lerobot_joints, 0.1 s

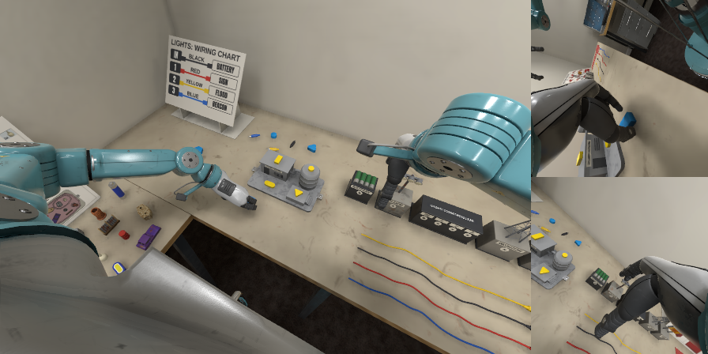R joints 78 22 -73 115 -138 102 -100, 463 -47 263, 0 0 -100, 100 0 0, 96, tips 15 -12 123, 21 106 124, 4 106 125. L joints 30 64 -59 99 109 -33 -103, 403 262 25, 41 -11 -91, 7 99 -9, 24, tips 17 -19 125, 15 -74 126, 7 -44 74. Torso joints 380. Base. Head 29 52. Camera 111 36 610, 55 30 -78, 48 -88 0
{"right_j1.pos": 77.5, "right_j2.pos": 22.4, "right_j3.pos": -72.6, "right_j4.pos": 115.4, "right_j5.pos": -137.8, "right_j6.pos": 102.4, "right_j7.pos": -100.5, "right_grip.pos": 100, "right_thumb_x.pos": 15.0, "right_thumb_y.pos": -11.9, "right_thumb_z.pos": 123.1, "right_index_x.pos": 21.2, "right_index_y.pos": 105.6, "right_index_z.pos": 124.3, "right_middle_x.pos": 4.0, "right_middle_y.pos": 106.2, "right_middle_z.pos": 125.3, "left_j1.pos": 29.7, "left_j2.pos": 64.5, "left_j3.pos": -59.2, "left_j4.pos": 98.6, "left_j5.pos": 109.4, "left_j6.pos": -33.3, "left_j7.pos": -102.9, "left_grip.pos": 25, "left_thumb_x.pos": 17.2, "left_thumb_y.pos": -19.5, "left_thumb_z.pos": 124.6, "left_index_x.pos": 15.1, "left_index_y.pos": -73.6, "left_index_z.pos": 125.8, "left_middle_x.pos": 6.6, "left_middle_y.pos": -43.8, "left_middle_z.pos": 73.7, "t1.pos": 380.3, "forward.pos": 0.0, "left.pos": 0.0, "turn_left.pos": 0.0, "pan.pos": 28.6, "tilt.pos": 51.5}

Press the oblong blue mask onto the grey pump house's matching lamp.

{"right_j1.pos": 77.5, "right_j2.pos": 22.4, "right_j3.pos": -72.6, "right_j4.pos": 115.4, "right_j5.pos": -137.8, "right_j6.pos": 102.4, "right_j7.pos": -100.5, "right_grip.pos": 100, "right_thumb_x.pos": 15.0, "right_thumb_y.pos": -11.9, "right_thumb_z.pos": 123.1, "right_index_x.pos": 21.2, "right_index_y.pos": 105.6, "right_index_z.pos": 124.3, "right_middle_x.pos": 4.0, "right_middle_y.pos": 106.1, "right_middle_z.pos": 125.3, "left_j1.pos": 36.6, "left_j2.pos": 62.9, "left_j3.pos": -62.1, "left_j4.pos": 97.1, "left_j5.pos": 104.6, "left_j6.pos": -41.3, "left_j7.pos": -90.3, "left_grip.pos": 25, "left_thumb_x.pos": 15.2, "left_thumb_y.pos": -20.3, "left_thumb_z.pos": 124.5, "left_index_x.pos": 15.1, "left_index_y.pos": -73.6, "left_index_z.pos": 125.8, "left_middle_x.pos": 6.6, "left_middle_y.pos": -43.8, "left_middle_z.pos": 73.9, "t1.pos": 380.4, "forward.pos": 0.1, "left.pos": -0.1, "turn_left.pos": 0.0, "pan.pos": 28.6, "tilt.pos": 51.5}
